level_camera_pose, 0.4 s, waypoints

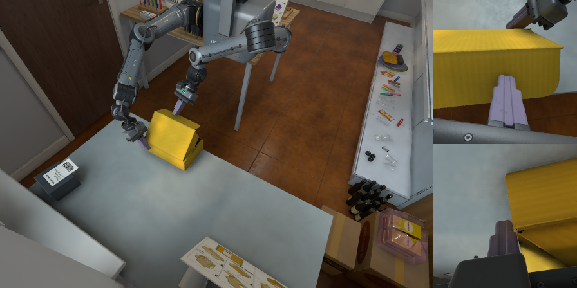R -279 875 644, 43 87 -26, 52 0 85, 0. L -144 759 768, -46 75 -48, -72 0 70, 0. Base. Camera 1705, 5 79 61, 100 -6 0
R430719411543587474552500585000 L464690442454575452428500570000 B500500500

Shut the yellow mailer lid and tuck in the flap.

L464700441454576454429499570000
